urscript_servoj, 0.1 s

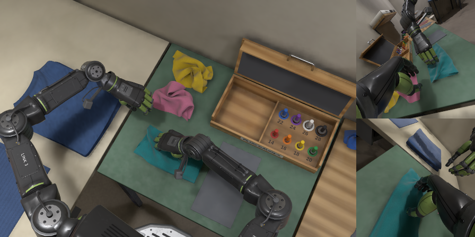R joints 74 14 -98 86 87 -41 -21, 422 104 874, 0 1 -100, 2 100 1, 65, tips 15 7 124, 21 87 125, 4 87 125, -12 87 121, -28 89 109. L joints 75 59 -86 80 133 -63 -80, 490 251 962, 1 -22 -98, -10 97 -22, 30, tips 15 -24 125, 21 -69 125, 4 -69 125, -12 -69 122, -28 -72 109. Torso joints 473. Base. Camera 84 -174 2371, 29 19 -94, 45 -89 -4
servoj([1.2857, 0.2382, -1.7157, 1.5005, 1.5174, -0.7111, -0.3585]) # right
rq_move(82) # right
set_thumb([0.015, 0.007, 0.124]) # right
set_index([0.021, 0.087, 0.125]) # right
set_middle([0.004, 0.087, 0.125]) # right
set_ring([-0.012, 0.087, 0.121]) # right
set_little([-0.028, 0.089, 0.109]) # right
servoj([1.3028, 1.0329, -1.4949, 1.4032, 2.3268, -1.1015, -1.3892]) # left
rq_move(176) # left
set_thumb([0.015, -0.024, 0.125]) # left
set_index([0.021, -0.069, 0.125]) # left
set_middle([0.004, -0.069, 0.125]) # left
set_ring([-0.012, -0.069, 0.122]) # left
set_little([-0.028, -0.072, 0.109]) # left
set_torso([0.473])
set_base([0.000, 0.000, 0.0000])

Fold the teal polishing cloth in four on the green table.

servoj([1.2789, 0.2347, -1.7188, 1.4939, 1.5120, -0.7074, -0.3719]) # right
rq_move(83) # right
set_little([-0.027, 0.088, 0.109]) # right
rq_move(175) # left
set_middle([0.003, -0.069, 0.125]) # left
set_ring([-0.013, -0.069, 0.121]) # left
set_little([-0.027, -0.072, 0.109]) # left
